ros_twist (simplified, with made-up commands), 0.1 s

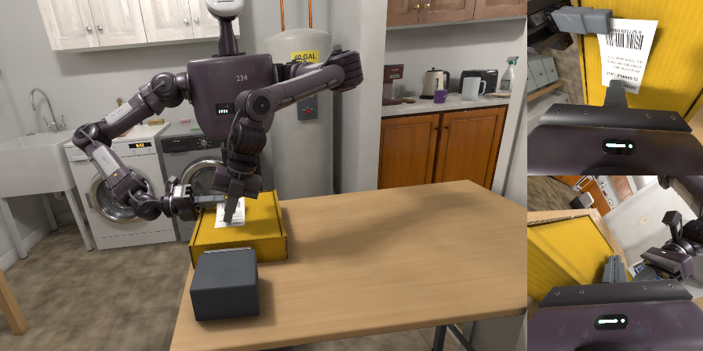R 408 -70 91, 7 100 0, 45 -3 89, 0. L 500 -51 86, -2 -34 -94, 5 94 -34, 0. Base. Camera 1169 -1 436, -93 7 -35, 10 99 -8

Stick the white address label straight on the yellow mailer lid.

right_twist: {linear: {x: 0.000, y: 0.000, z: 0.000}, angular: {x: 0.00, y: 0.00, z: 0.00}}
right_gripper: {position: 0.000}
left_twist: {linear: {x: 0.000, y: -0.001, z: -0.016}, angular: {x: 0.00, y: 0.00, z: 0.00}}
left_gripper: {position: 0.000}
cmd_vel: {linear: {x: 0.000, y: 0.000}, angular: {z: 0.00}}
